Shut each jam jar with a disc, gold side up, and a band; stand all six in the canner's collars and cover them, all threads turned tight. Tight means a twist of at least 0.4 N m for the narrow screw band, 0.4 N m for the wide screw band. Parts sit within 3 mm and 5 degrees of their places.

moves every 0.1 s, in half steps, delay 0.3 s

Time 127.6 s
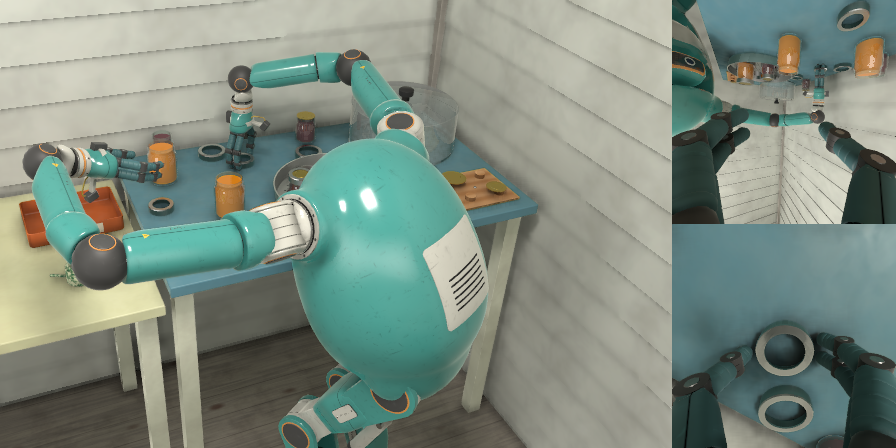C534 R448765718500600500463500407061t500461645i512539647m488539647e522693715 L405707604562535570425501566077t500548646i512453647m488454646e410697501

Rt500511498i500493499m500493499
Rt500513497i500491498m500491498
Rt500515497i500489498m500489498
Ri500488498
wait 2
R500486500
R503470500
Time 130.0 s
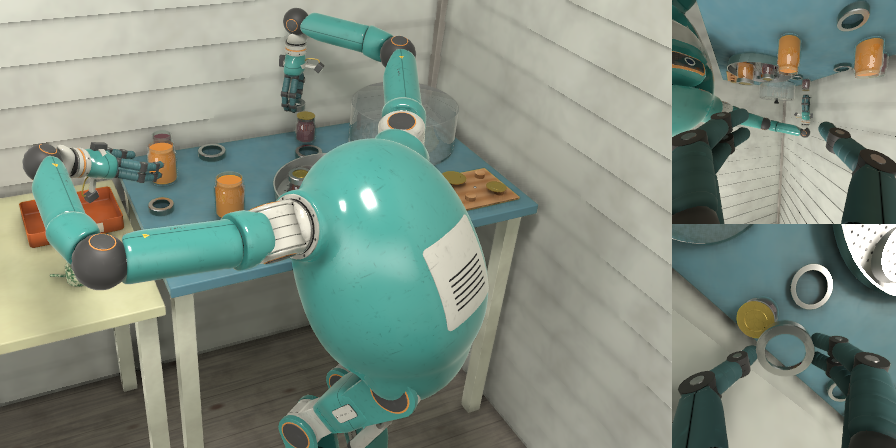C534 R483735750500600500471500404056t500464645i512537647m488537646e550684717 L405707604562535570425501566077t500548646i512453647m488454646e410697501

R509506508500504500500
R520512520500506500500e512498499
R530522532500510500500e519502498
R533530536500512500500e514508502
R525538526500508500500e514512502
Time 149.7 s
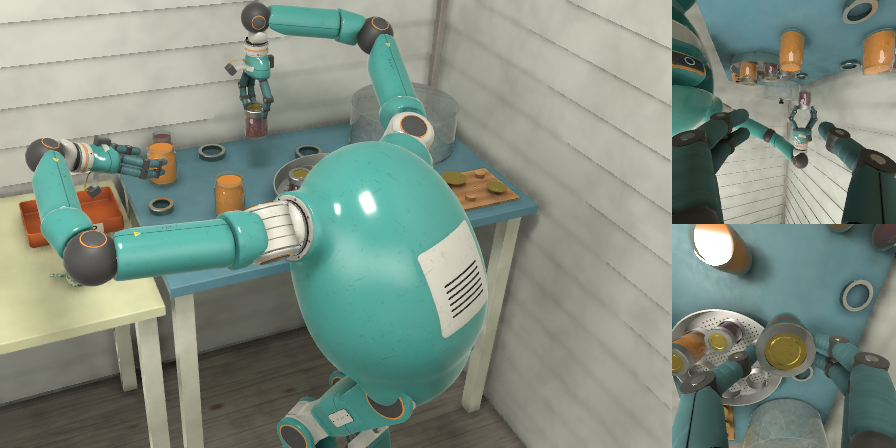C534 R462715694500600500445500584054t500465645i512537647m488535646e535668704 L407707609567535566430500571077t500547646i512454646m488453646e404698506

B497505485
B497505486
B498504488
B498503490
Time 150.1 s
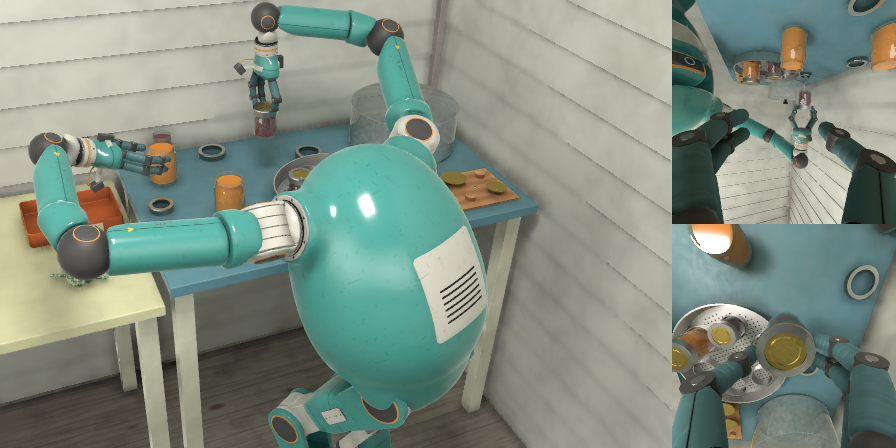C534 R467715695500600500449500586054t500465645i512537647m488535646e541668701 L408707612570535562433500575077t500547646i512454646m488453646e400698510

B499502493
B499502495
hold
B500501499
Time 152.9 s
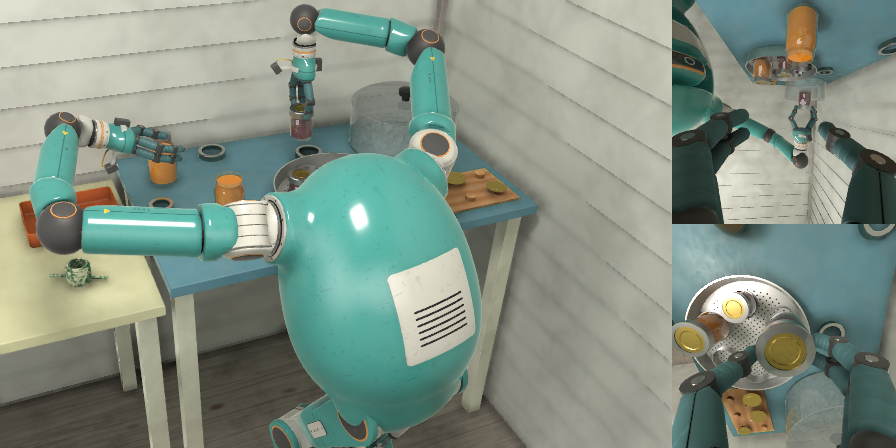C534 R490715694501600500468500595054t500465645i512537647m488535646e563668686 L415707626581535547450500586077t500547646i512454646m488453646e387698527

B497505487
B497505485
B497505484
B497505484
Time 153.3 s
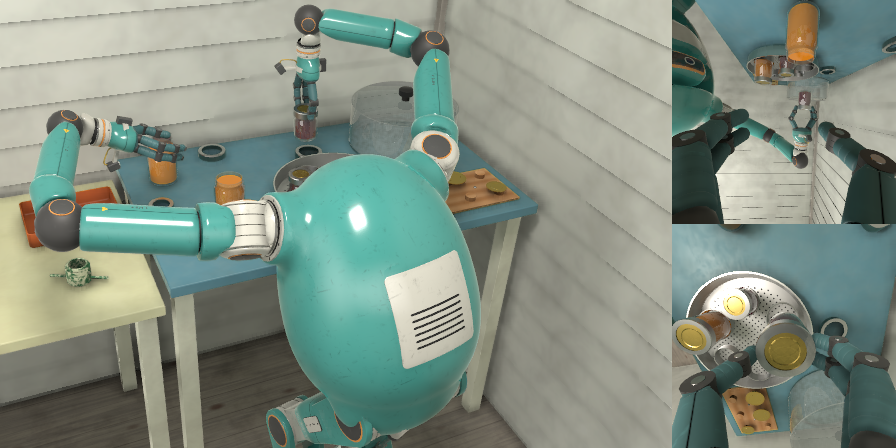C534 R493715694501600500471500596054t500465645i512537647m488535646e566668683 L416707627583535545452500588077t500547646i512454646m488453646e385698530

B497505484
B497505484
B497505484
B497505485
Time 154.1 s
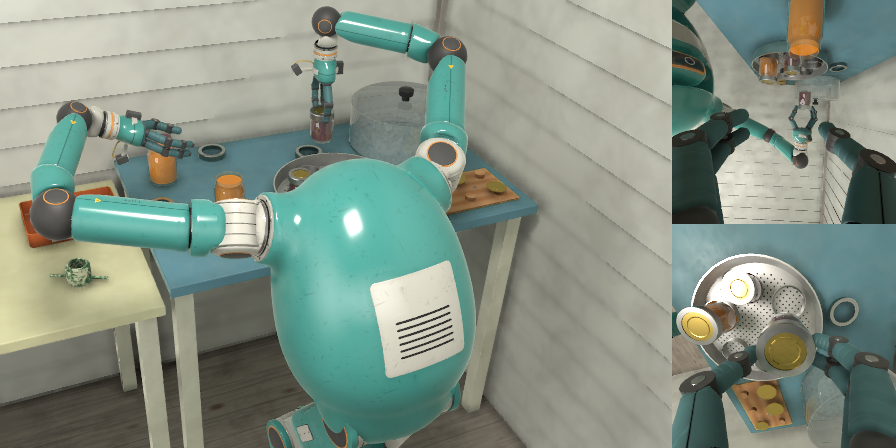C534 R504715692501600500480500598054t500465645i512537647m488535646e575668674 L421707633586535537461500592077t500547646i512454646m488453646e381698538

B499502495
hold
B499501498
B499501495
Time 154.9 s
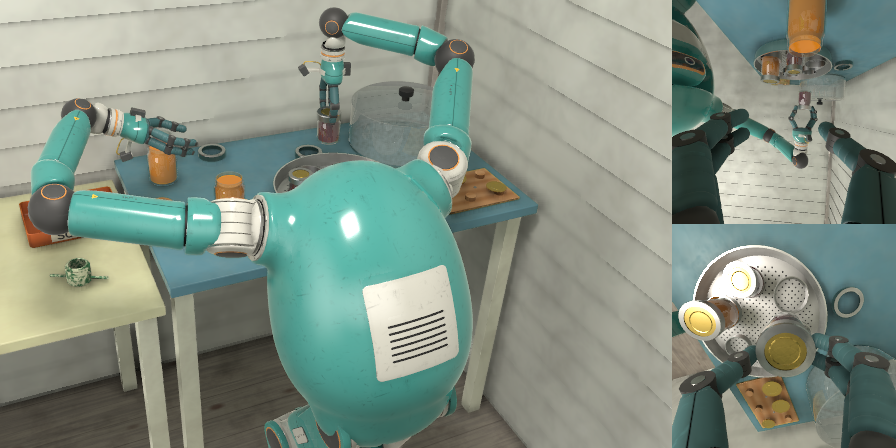C534 R508715690501600500484500599054t500465645i512537647m488535646e579668670 L423707635588535533465500594077t500547646i512454646m488453646e379698542

B498504489
B499502492
hold
hold
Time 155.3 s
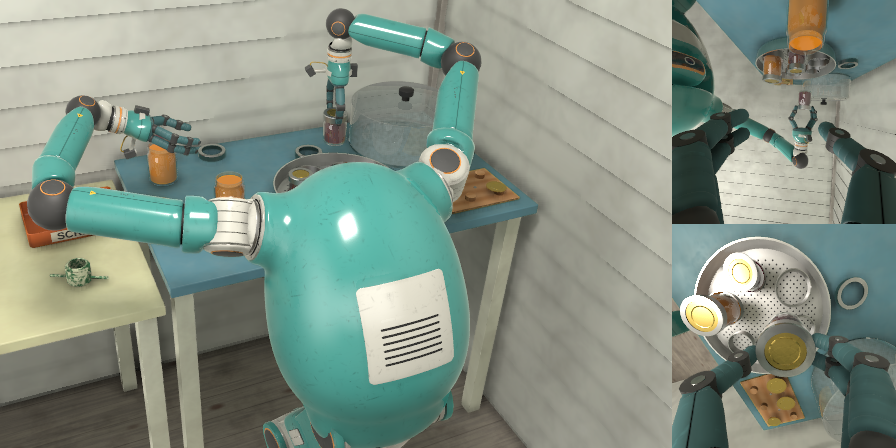C534 R512715689501600500488500599054t500465645i512537647m488535646e582668666 L425707637589535529469500595077t500547646i512454646m488453646e377698546

hold
R501502502
R505514509
R510528520500500503500
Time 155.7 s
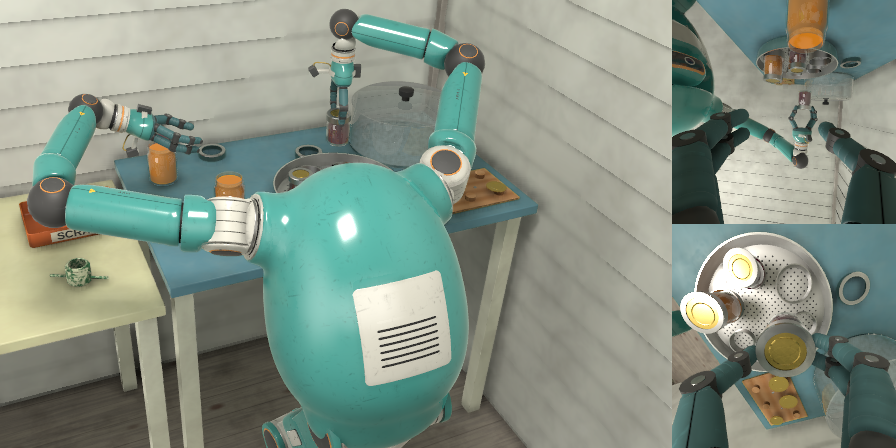C534 R513715689501600500489500599054t500465645i512537647m488535646e583668665 L426707638589535529469500595077t500547646i512454646m488453646e377698547

R516546533498500504500
R521564544498500504500
R525582549498500504500
R523592546498500504500e517538509
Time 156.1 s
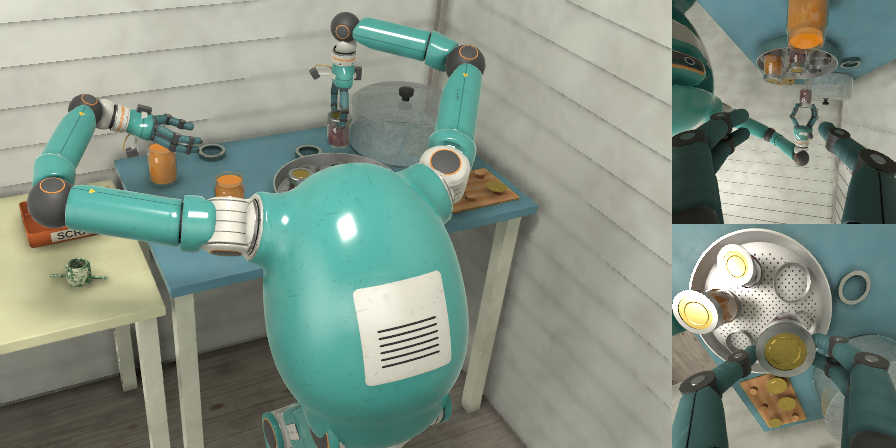C534 R515719692499600500489500599054t500465645i512537647m488535646e585671666 L426707638589535529469500595077t500547646i512454646m488453646e377698547

R515584529500500503500e511528507
R504566512
R500546500
R499530498
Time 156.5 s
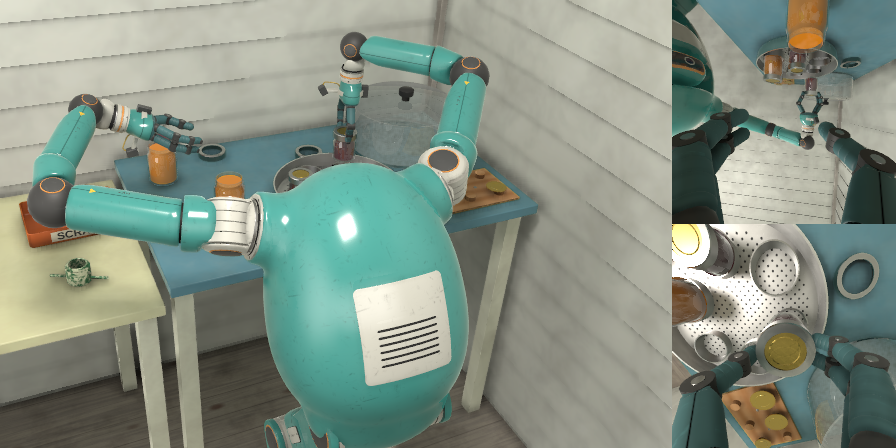C534 R520738701497600498489502599054t500465645i512537647m488535646e588679668 L426707638589535529469500595077t500547646i512454646m488453646e377698547

R500518500
R500512500
R500506500
hold
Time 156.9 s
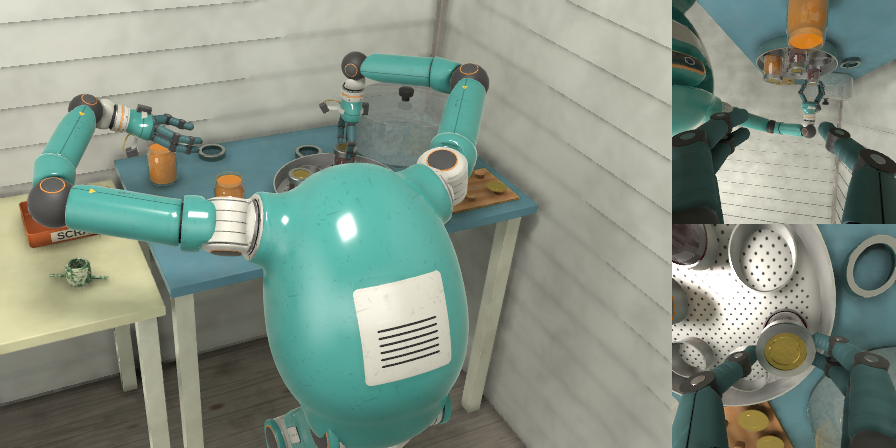C534 R520748702496600498489501599054t500465645i512537647m488535646e588682669 L426707638589535529469500595077t500547646i512454646m488453646e377698547

hold
R500502500t500526493i500475494m500477494
Rt500509499i500491499m500492499
R500500500t500499500i500501500m500501500
R500496500t500498500i500502500m500502500
R500484500t500498500i500503500m500503500
R504466499t500497500i500504500m500504500
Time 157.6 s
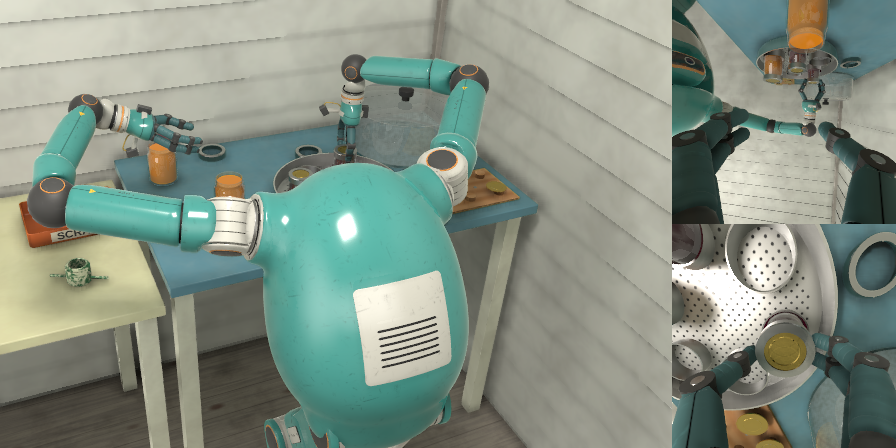C534 R520748702496600498489501599056t500463645i512538647m488536646e588683669 L426707638589535529469500595077t500547646i512454646m488453646e377698547

R520450497500498500500t500491500i500507500m500508500
R542444495500496500500t500493500i500505500m500506500
R574450491500494500500i500502500
R601462487502492499500e582490459
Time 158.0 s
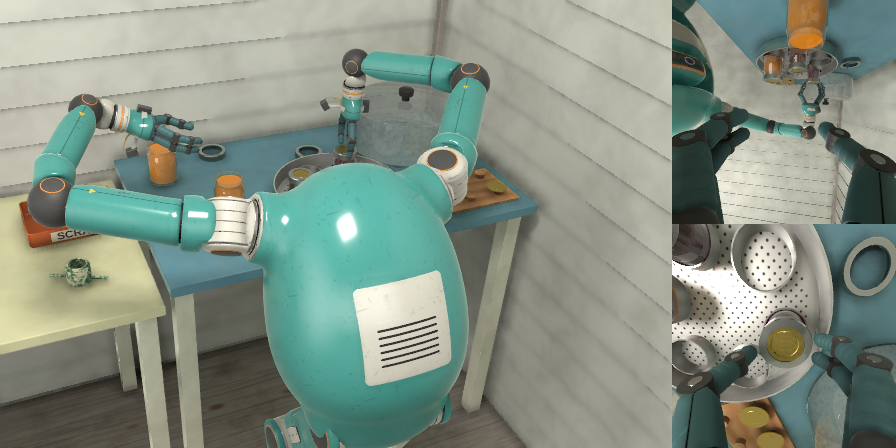C534 R522742702496600498488501599066t500459645i512542647m488541647e590680668 L426707638589534529469500595077t500547646i512454646m488453646e377698547

R616472486502492499500e589492449
R620480485499492498500
R620488485499492498500
R620490485500490497500
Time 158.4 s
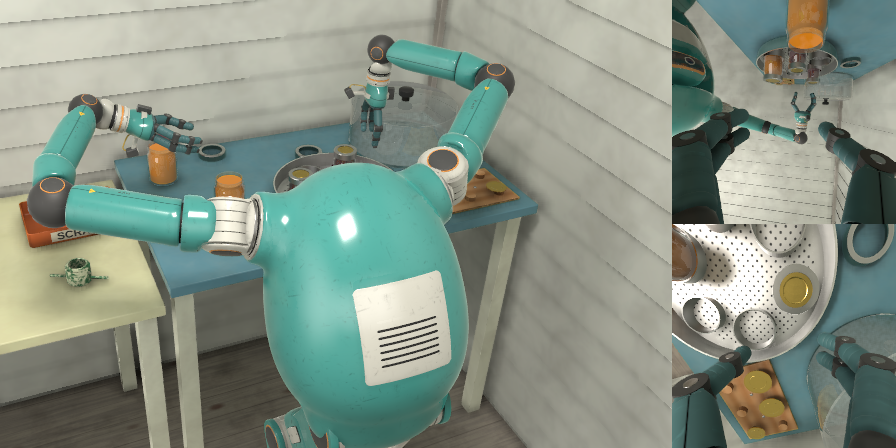C534 R542732699497600500483500599073t500455645i512545647m488544646e607678659 L426707638589534529469500595077t500547646i512454646m488453646e377698547

R621490487500490497500
R621488487500492497500
R620488485500492497500
R620490485499492498500
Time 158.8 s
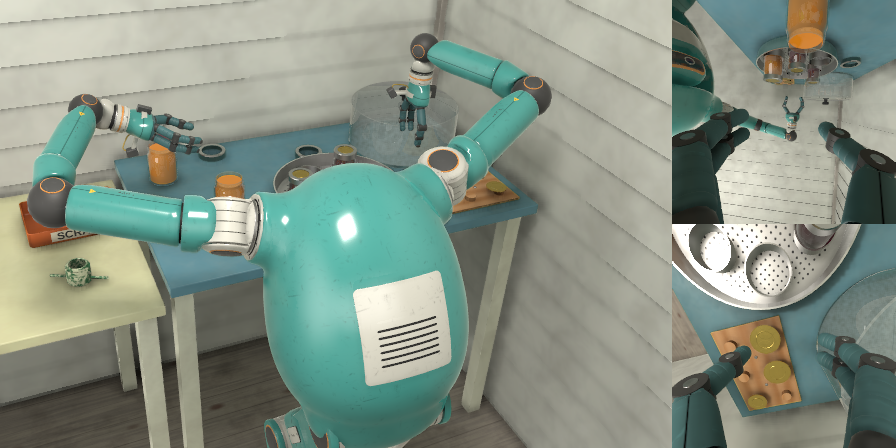C534 R569730696498600500476500597073t500455645i512545647m488544646e624681645 L426707638589534529469500595077t500547646i512454646m488453646e377698547

R619490487499492498500
R614490488500490497500
R598490490500490497500e526516455
R579492492500492497500
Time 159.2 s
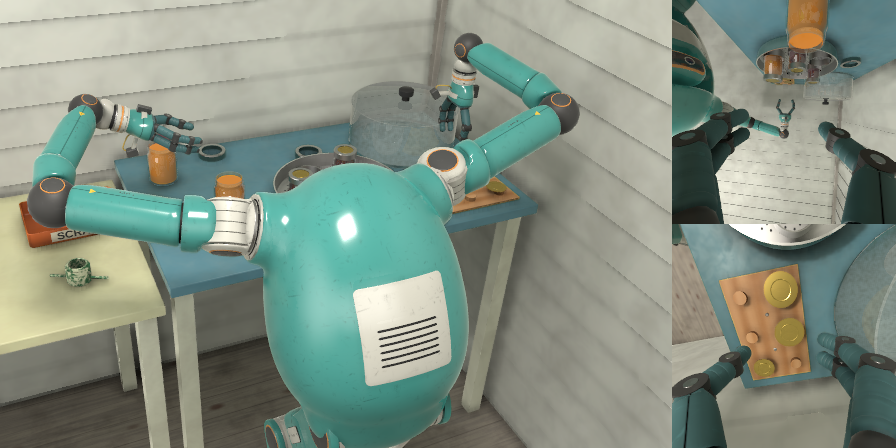C534 R596727692498600499470500595073t500455645i512545647m488544646e635684630 L426707638589534529469500595077t500547646i512454646m488453646e377698547

R556496494502494499500
R538498496
R519498498499498498500
hold
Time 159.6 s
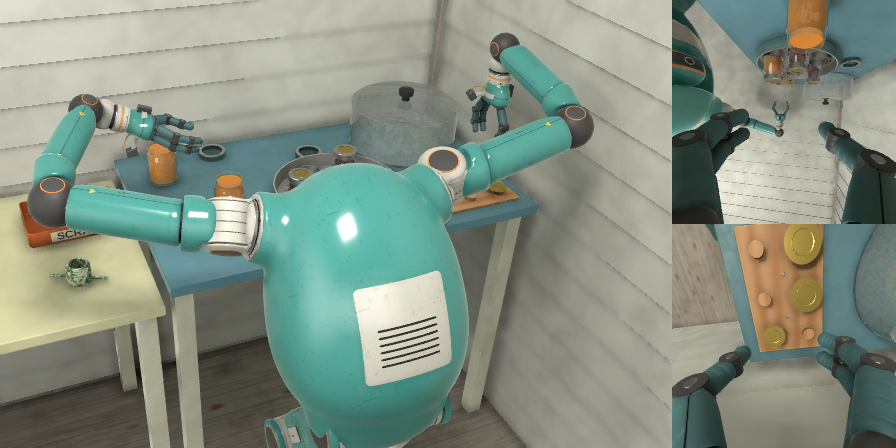C534 R614725690499600500464500593073t500455645i512545647m488544646e639686622 L426707638589535529469500595077t500547646i512454646m488453646e377698547

hold
hold
B500500503
B500499509
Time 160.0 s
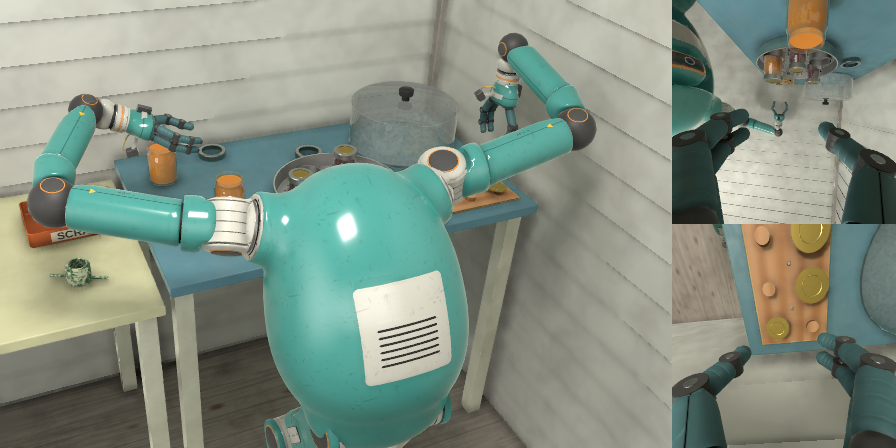C534 R616725690500600500463500593073t500455645i512545647m488544646e639686622 L426707638589535529469500595077t500547646i512454646m488453646e377698547

R500500500 B500497517
B500496524
B500496530
B500495536
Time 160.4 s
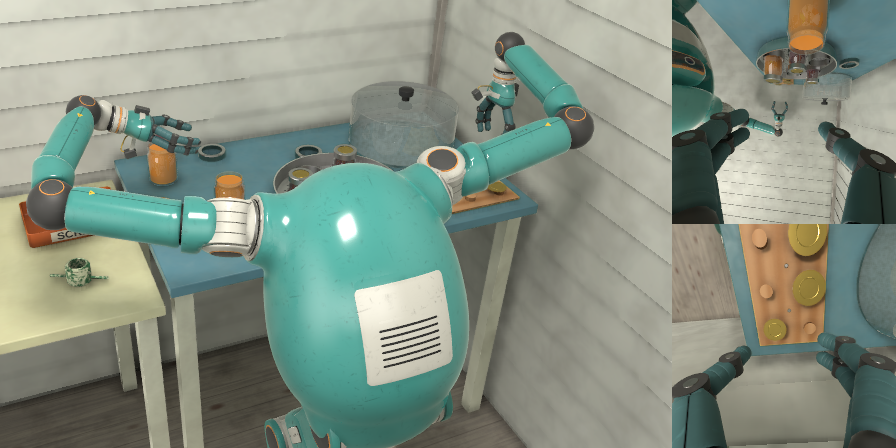C534 R613725692500600500461500592073t500455645i512545647m488544646e638686625 L424707635589534531467500594077t500547646i512454646m488453646e378698543

B500494542
B500494547
B501493553
B501492558
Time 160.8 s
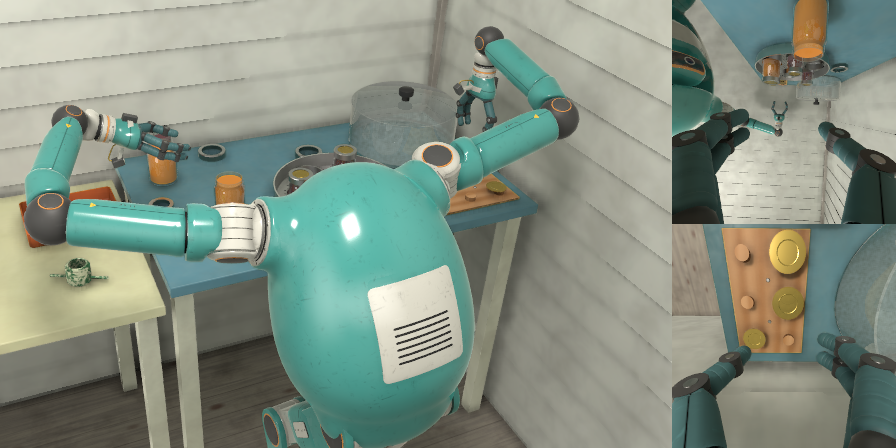C534 R599725703500600500451500587073t500455645i512545647m488544646e631686638 L417707625585534541457500590077t500547646i512454646m488453646e381698529

B501491563
B500490567
B500490571
B501490575
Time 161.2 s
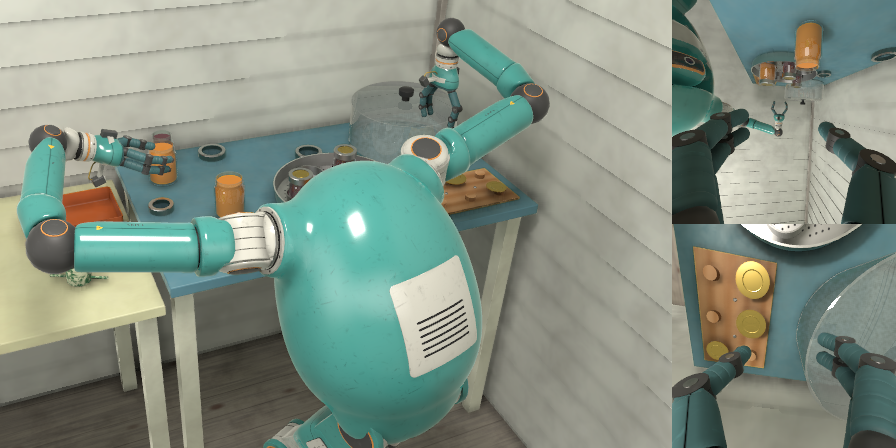C534 R574725716500600500437500577073t500455645i512545647m488544646e617686658 L409707608576534555442500581077t500547646i512454646m488453646e390698506

B501489577
B501489580
B501489581
B501489583
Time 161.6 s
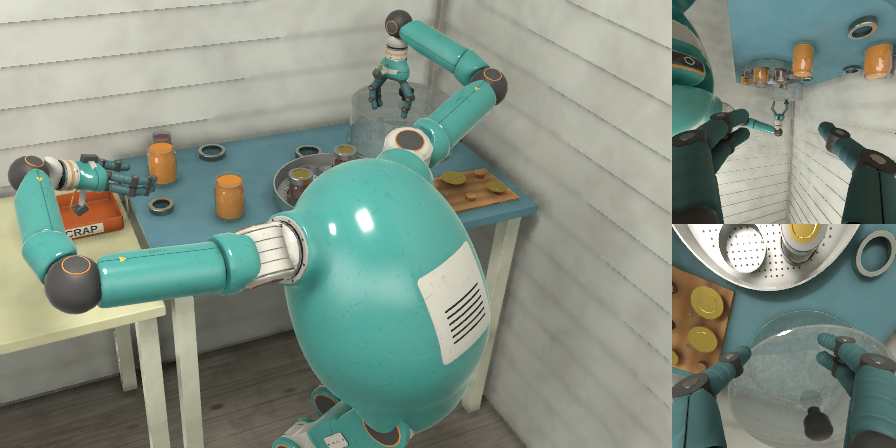C534 R540725726500600500421501561073t500455645i512545647m488544646e594686680 L403707583562534571425500566077t500547646i512454646m488453646e408698480

B501488583
B501488583
B501489583
B501489582
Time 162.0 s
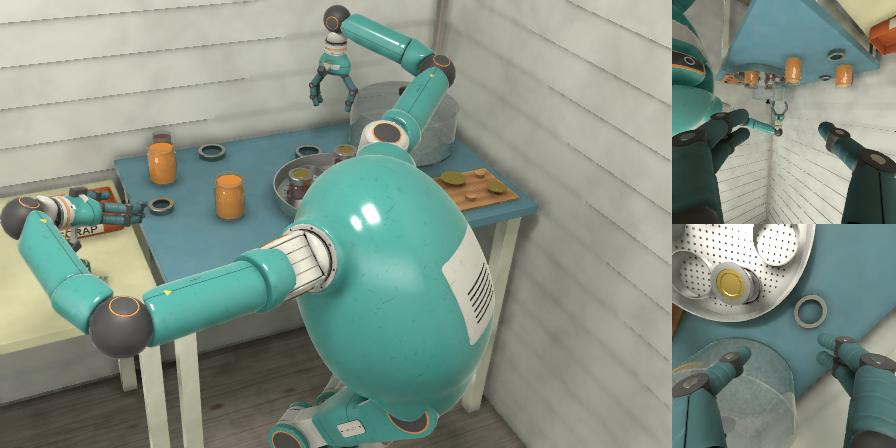C534 R499725728500600500408501539073t500455645i512545647m488544646e564686697 L403707555542534584411500545077t500547646i512454646m488453646e434698457

B500489580
B500489578
B501489575
B501490572
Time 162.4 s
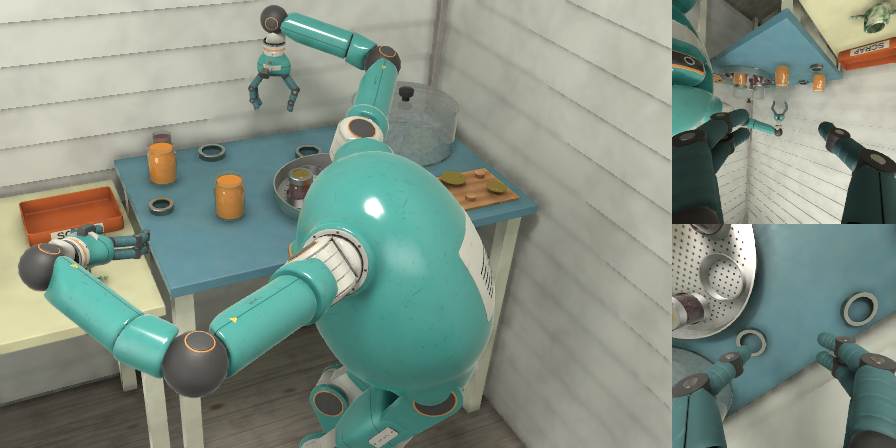C534 R460725719501600500401501515073t500455645i512545647m488544646e531686706 L410707528520534592402500521077t500547646i512454646m488453646e465698441

B501491568
B501491564
B500492560
B500492556
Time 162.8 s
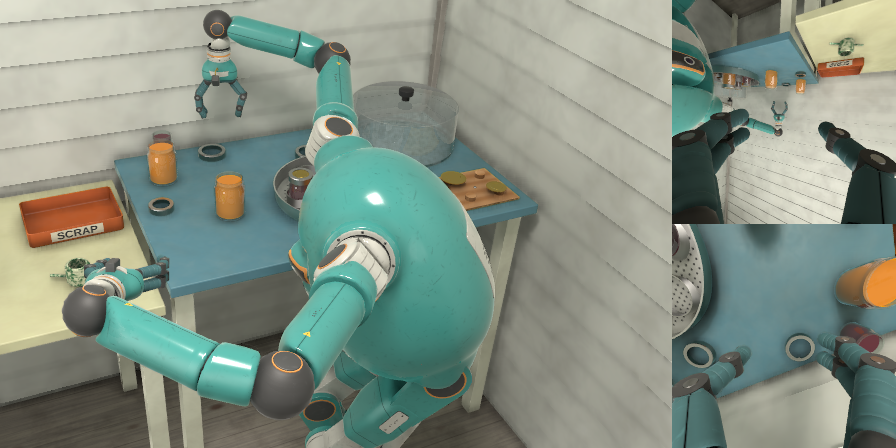C534 R428725704501600500400501492073t500455645i512545647m488544646e500686706 L422707506499534594400500499077t500547646i512454646m488453646e495698433

B500493550
B500494544
B500495538
B500496532
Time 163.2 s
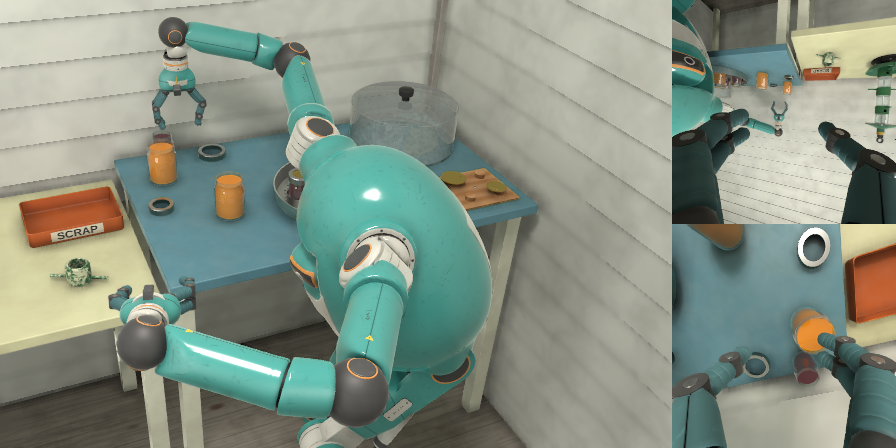C534 R406725688501600500403501475073t500455645i512545647m488544646e476686702 L435707492482534592402500481077t500547646i512454646m488453646e519698432

B500496525
B500497518
B500498512
B500499506
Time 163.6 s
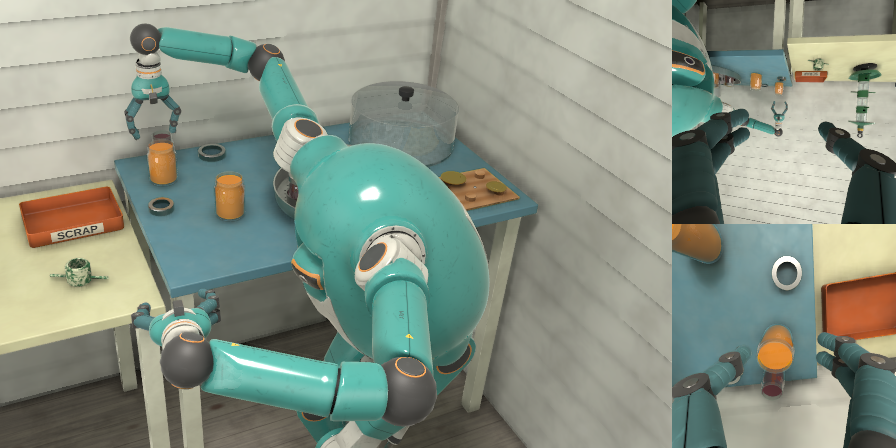C534 R395725676500600500406501465073t500455645i512545647m488544646e463686698 L443707484473534590404500471077t500547646i512454646m488453646e533698434

hold
hold
R501506517i500499500m500499500
R500512536
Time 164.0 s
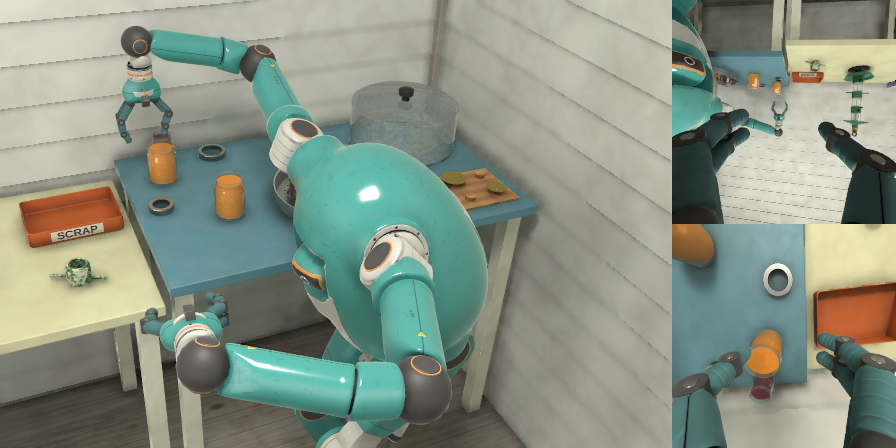C534 R392725673500600500407500463073t500455645i512545647m488544646e460686697 L445707483471535589405500469077t500547646i512454646m488453646e536698434

R498522560
R498528580
R500536598
R499538607e518508507
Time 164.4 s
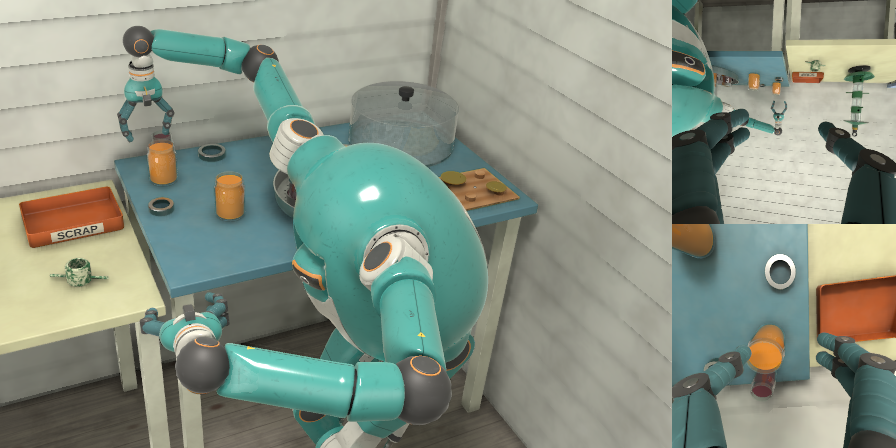C534 R392728681500600500407500463072t500455645i512544647m488544646e463687697 L445707483471535589405500469077t500547646i512454646m488453646e535698434

R499536600e508510504
R498530582
R500520558501500502500
R499512538
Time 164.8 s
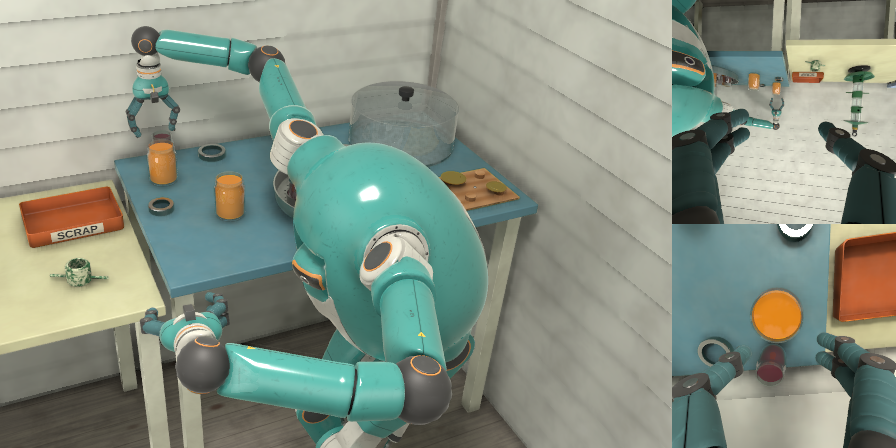C534 R393736703501600500407500463072t500455645i512544647m488544646e466688699 L445707483471535589405500469077t500547646i512454646m488453646e536698434

R500506520
R499502506
hold
hold
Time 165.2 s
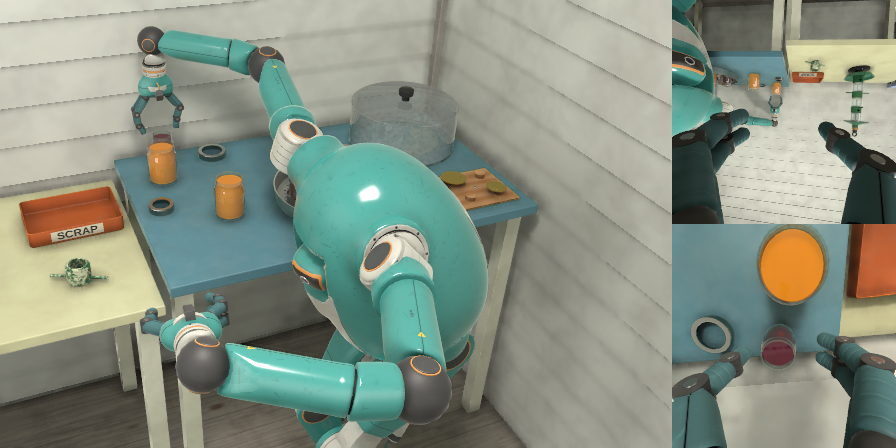C534 R393739713500600500407500463072t500455645i512544647m488544646e466688699 L445707483471535589405500469077t500547646i512454646m488453646e536698434

hold
hold
hold
R499500498
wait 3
R501508514504500502500
R502518529508500504500
R502530532509500505500
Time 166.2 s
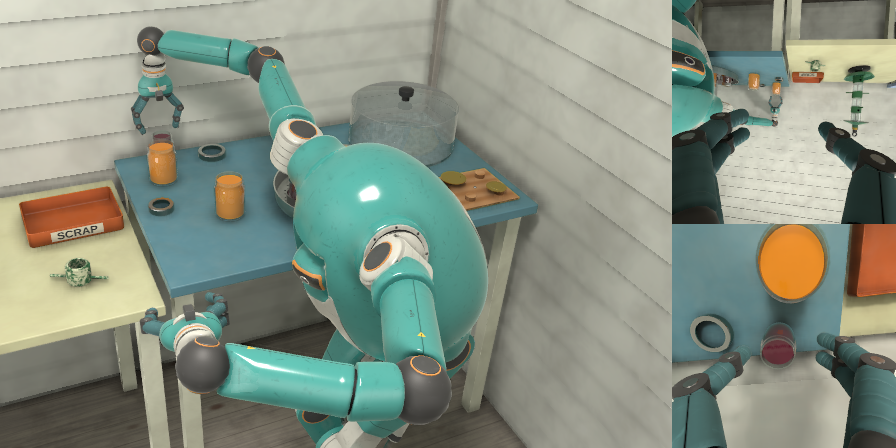C534 R393739713500600500407500463072t500455645i512544647m488544646e465688699 L445707483471535589405500469077t500547646i512454646m488453646e536698434

R501538527509500505500
R501536517
R501528507
R500520500
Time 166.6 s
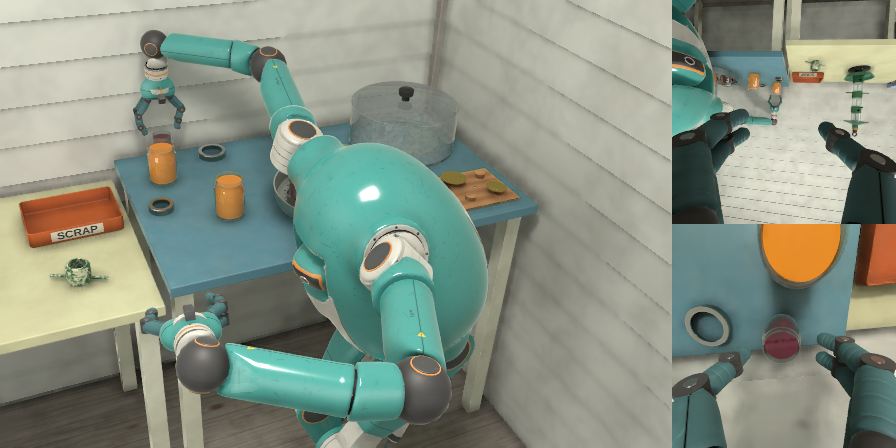C534 R393744718497600506407499463072t500455645i512544647m488544646e468688699 L445707483471535589405500469077t500547646i512454646m488453646e536698434

R499512498
R500506500
hold
hold
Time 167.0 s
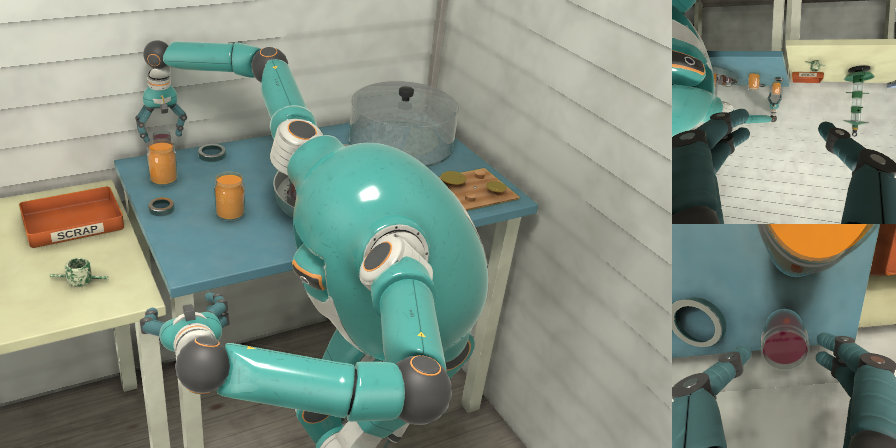C534 R393749720496600507407499463072t500455645i512544647m488544646e468689699 L445707483471535589405500469077t500547646i512454646m488453646e536698434

hold
R500498500t500509500i500492500m500491500
Rt500512500i500488500m500488500
R500498500t500512500i500488500m500488500
Rt500512500i500488500m500488500
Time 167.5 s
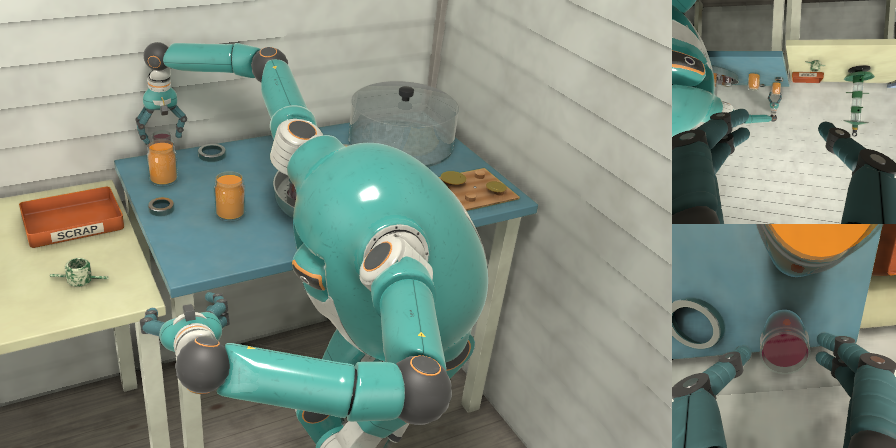C534 R393750720496600507407499463069t500456645i512543647m488542647e468689699 L445707483471535589405500469077t500547646i512454646m488453646e536698434

Rt500504499i500497499m500497499
Rt500512497i500491498m500491498
Rt500523493i500483495m500483495
Rt500527491i500480494m500480494
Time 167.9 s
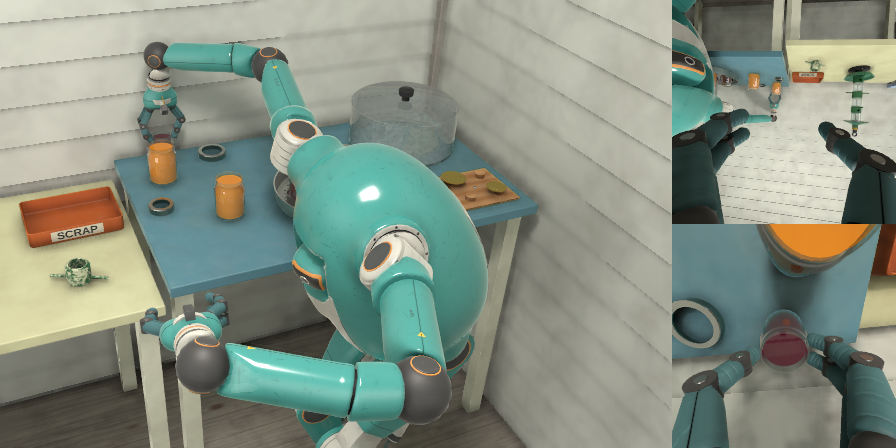C534 R393749720496600507407499463048t500467645i512532647m488532646e468689699 L445707483471535589405500469077t500547646i512454646m488453646e536698434

Rt500527491i500478494m500478494
Rt500527491
R500496500
R500482500
R504466499
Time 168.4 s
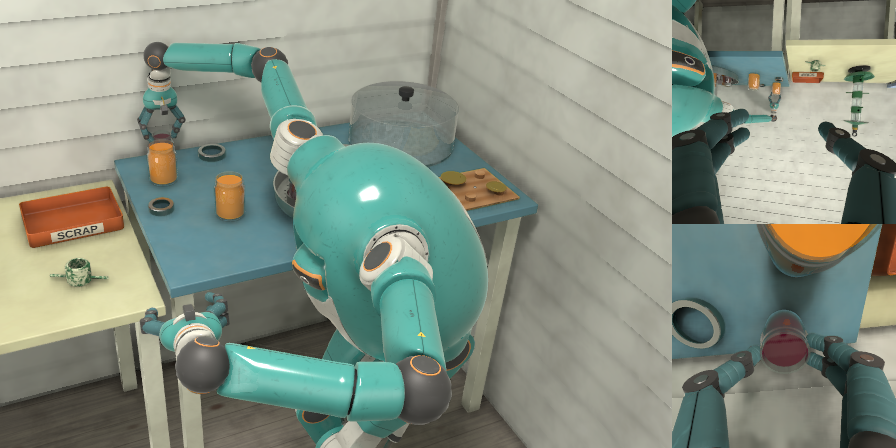C534 R393750720496600507407499463045t500468645i512531646m488531646e468689699 L445707483471535589405500469077t500547646i512454646m488453646e536698434

R519454493e518506507
R536450485
R548464480
R551484481502502499500
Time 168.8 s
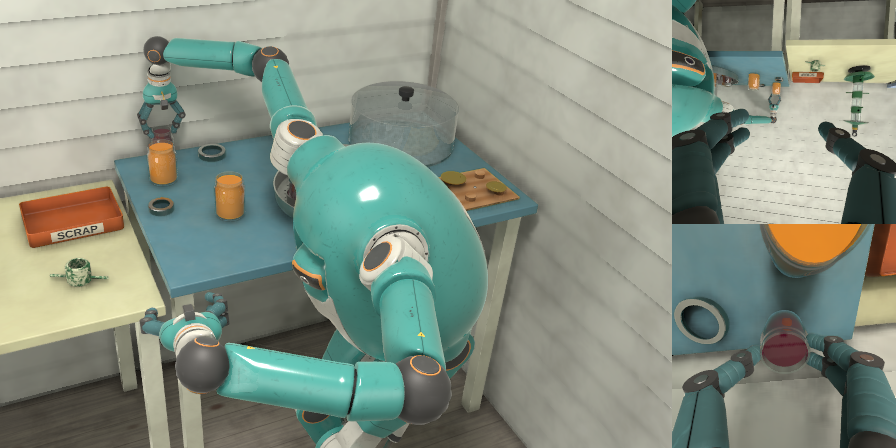C534 R395743719496600507407499463045t500468645i512531646m488531646e470689700 L445707483471535589405500469077t500547646i512454646m488453646e536698434

R541494484502506499500
R527500489499514498500
R519502493499530498500
R517502492499542498500
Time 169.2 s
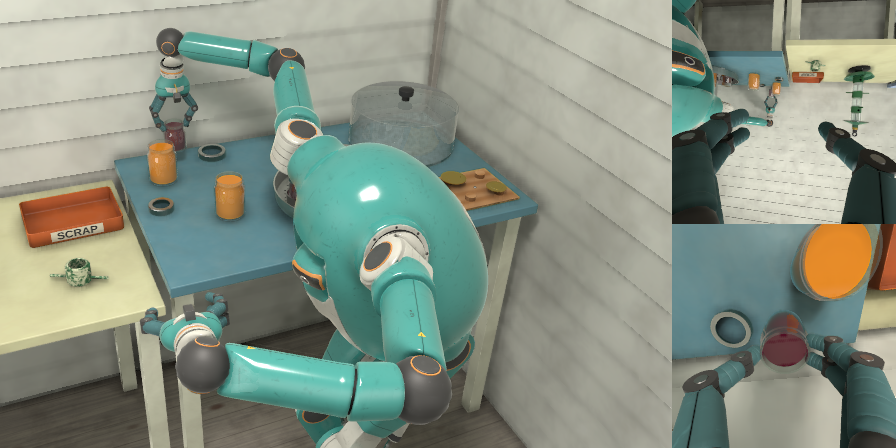C534 R404738715496600509406500465045t500468645i512531646m488531646e480690702 L445707483471535589405500469077t500547646i512454646m488453646e536698434

R523502490500530500500
R529504488
R533510487e535512503
R535516486e537510502
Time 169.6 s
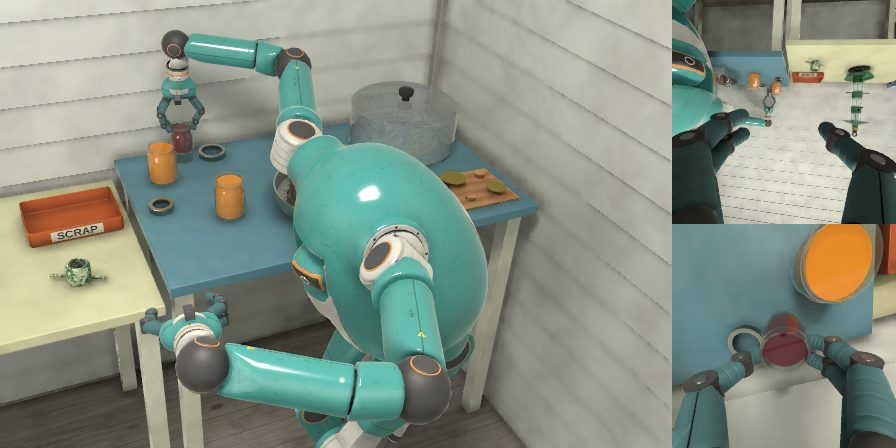C534 R409739713499600509401500488045t500468645i512531646m488531646e484689702 L445707483471535589405500469077t500547646i512454646m488453646e536698434

R536518485497500500500e538472493
R527516489e528424481
R515514493e508400468
R506514495e489406463
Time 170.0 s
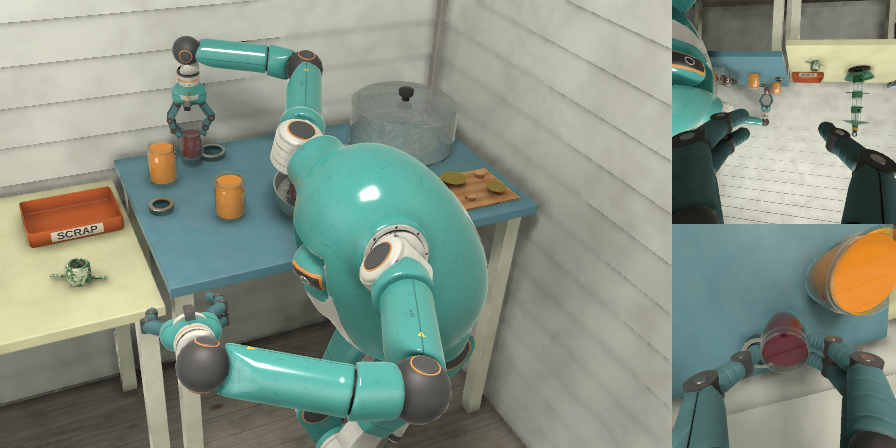C534 R416742710499600508401500488045t500468645i512531646m488531646e492688702 L445707483471535589405500469077t500547646i512454646m488453646e535698434

R502510499e488442474
R500504500500502500500e493474488
Re496490495
hold
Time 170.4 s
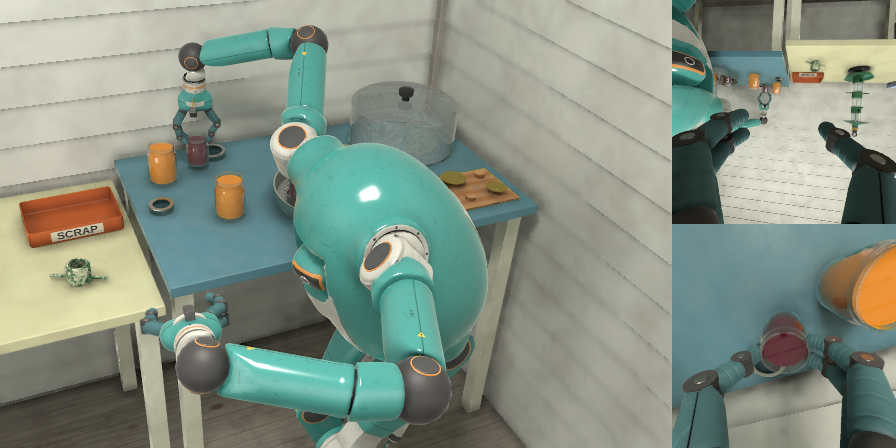C534 R418745709499600508401500488045t500468645i512531646m488531646e491670695 L445707483471534589405500469077t500547646i512454646m488453646e535698434

hold
R501510502
R501520502
R500520500
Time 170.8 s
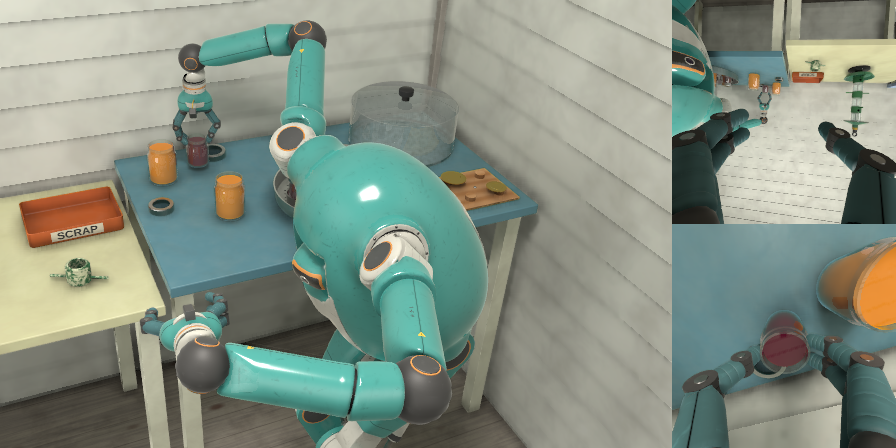C534 R418745709499600508401500489045t500468645i512531646m488531646e491669695 L445707483471535589405500469077t500547646i512454646m488453646e536698434

R500516500
R500510500
R500506500
R500506500
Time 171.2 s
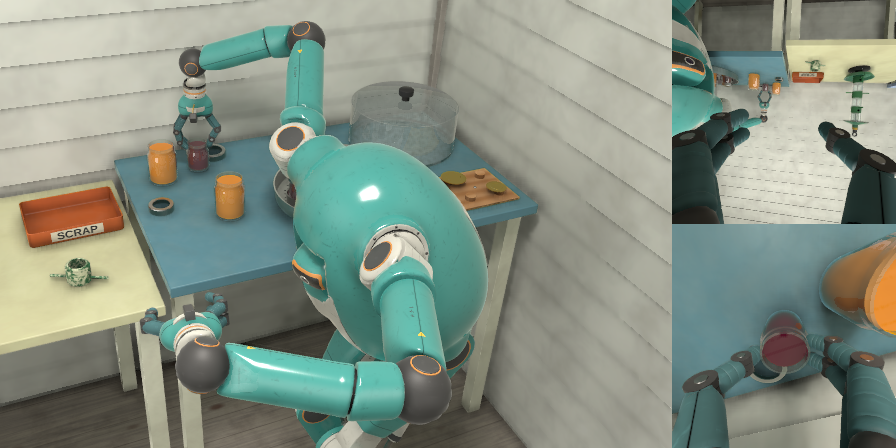C534 R418749709499600508401500489045t500468645i512531646m488531646e490669695 L445707483471535589405500469077t500547646i512454646m488453646e536698434

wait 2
Rt500514497i500489498m500489498
Rt500501500i500500501m500499500
R500504500t500499500i500501500m500501500
R502500499t500498500i500503500m500503500
R502486499t500497500i500504500m500503500
R499468498t500492500i500508500m500508500
R492448493t500490500i500510500m500510500
R484436482
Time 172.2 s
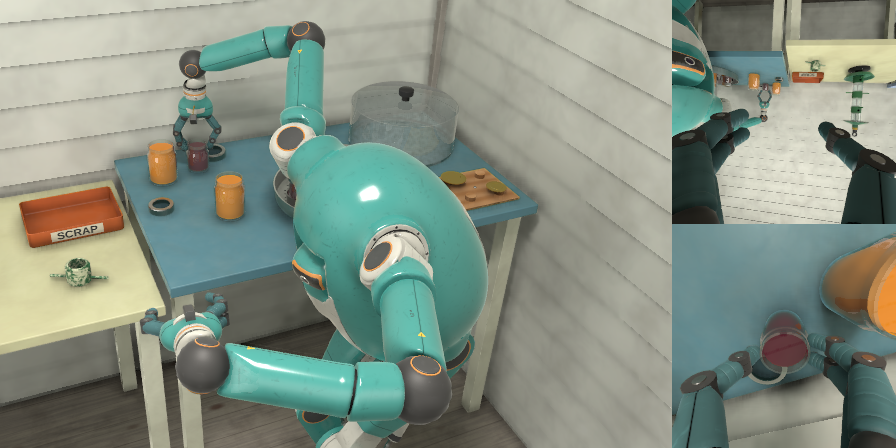C534 R418748709499600508401500489052t500465645i512534647m488534646e490669695 L445707483471535589405500469077t500547646i512454646m488453646e536698434

R474438467i500504500
R469450453
R472466454500504500500
R479478460500514500500
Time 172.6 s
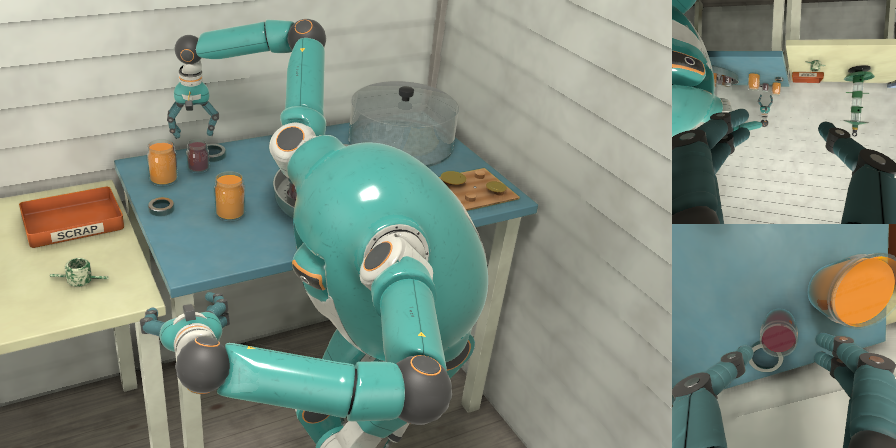C534 R415736705499600508401499489070t500456645i512543647m488543646e490667694 L445707483471535589405500469077t500547646i512454646m488453646e536698434

R487484467501540502500e482496496
R491488469500568503500e484492495
R494490469500586503500e484486489
R496490468500596503500e485482487
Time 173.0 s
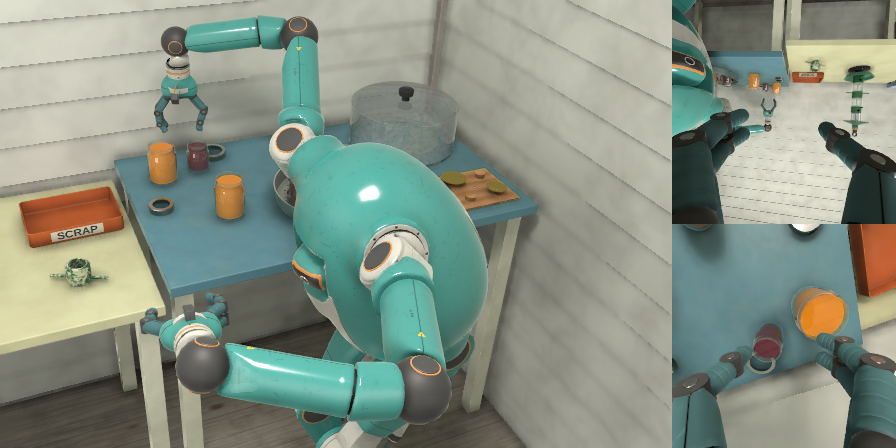C534 R410730696499600509400499504071t500455645i512543647m488543646e485666693 L445707483471535589405500469077t500547646i512454646m488453646e535698434

R497488467498600504500
R500488467496600505500e494486489
R502490470496598505500e499498498
R504490469495598504500e503512508
